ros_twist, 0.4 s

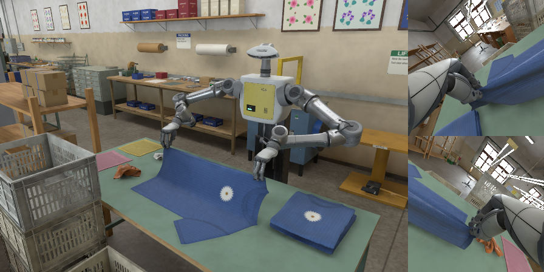R 625 -309 979, 29 -1 -96, 96 0 29, 0, tips 17 39 134, 26 53 135, 6 53 137, -11 51 132. L 628 303 980, 29 0 -96, -96 1 -29, 1, tips 17 -39 135, 25 -55 136, 8 -57 136, -11 -52 132. Base. Camera 1683 888 1600, -72 -61 -33, -65 76 -1

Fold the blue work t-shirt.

right_twist: {linear: {x: -0.066, y: 0.000, z: -0.072}, angular: {x: 0.02, y: -0.25, z: -0.01}}
right_gripper: {position: 0.000}
right_thumb: {thumb_x: 0.000, thumb_y: 0.000, thumb_z: 0.000}
right_index: {index_x: 0.000, index_y: 0.000, index_z: 0.000}
right_middle: {middle_x: 0.000, middle_y: 0.000, middle_z: 0.000}
right_ring: {ring_x: 0.000, ring_y: 0.000, ring_z: 0.000}
left_twist: {linear: {x: -0.067, y: 0.001, z: -0.073}, angular: {x: 0.00, y: -0.24, z: 0.00}}
left_gripper: {position: 0.000}
left_thumb: {thumb_x: 0.000, thumb_y: 0.000, thumb_z: 0.000}
left_index: {index_x: 0.000, index_y: 0.000, index_z: 0.000}
left_middle: {middle_x: 0.000, middle_y: 0.000, middle_z: 0.000}
left_ring: {ring_x: 0.000, ring_y: 0.000, ring_z: 0.000}
cmd_vel: {linear: {x: 0.000, y: 0.000}, angular: {z: 0.000}}
